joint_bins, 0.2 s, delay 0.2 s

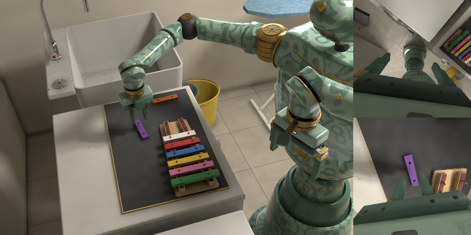R joints 90 74 -88 90 -124 101 90, 471 -484 71, 0 0 -100, -96 26 0, 36. L joints 138 34 -100 105 163 -116 108, 416 133 328, 0 0 -100, 0 -100 0, 110. Torso joints 299. Base. Camera 996 492 1056, -43 -61 -67, -78 62 -6

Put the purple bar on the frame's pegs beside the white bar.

119 126 128 125 131 116 133 84 128 128 128 128 128 128 128 255 128 128 128 128
